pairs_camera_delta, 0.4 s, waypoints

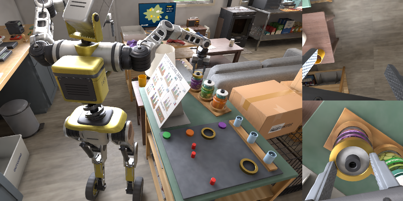R 327 -196 1219, 0 78 62, 95 20 -25, 55. L -307 -437 1153, 0 78 62, -99 -7 8, 110. Base. Camera 1530, 1 -78 -62

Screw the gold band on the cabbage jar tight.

R: position x=+0 y=+11 z=+9 rotation rx=-0.4 ry=+38.9 rz=+30.9 grip=-1 | L: position x=+2 y=-1 z=+2 rotation rx=-0.1 ry=-0.1 rz=+0.1 | base forward=+0 left=+0 turn_left=+0.0
